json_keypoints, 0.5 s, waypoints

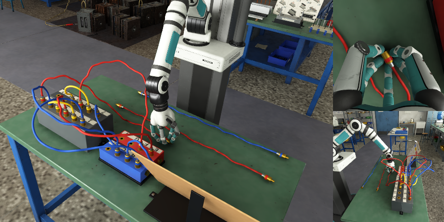R 610 197 19, -3 22 -98, 14 -96 -22, 28, tips 0 -27 147, 17 -5 147, 11 14 148, -12 16 147, -18 -6 147. Base. Camera 1390 679 798, -70 -44 -57, -57 82 6
{"arm": {"points": [613.6, 170.7, 136.1, 606.7, 220.0, 24.4, 613.4, 174.1, 13.8], "thumb": [0.0, -27.1, 146.9], "index": [16.7, -5.3, 147.3], "middle": [10.8, 14.2, 147.7], "ring": [-12.4, 16.2, 147.2], "little": [-18.3, -5.5, 147.0]}, "base": [0.0, 0.0, 0.000]}

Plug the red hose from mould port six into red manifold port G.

{"arm": {"points": [621.5, 117.6, 116.1, 609.0, 204.2, 32.7, 612.4, 181.0, 13.5], "thumb": [0.0, -24.5, 146.0], "index": [10.3, -3.5, 145.3], "middle": [6.0, 8.6, 144.7], "ring": [-9.6, 13.0, 145.2], "little": [-12.9, -4.2, 145.3]}, "base": [-0.6, -0.2, 0.000]}
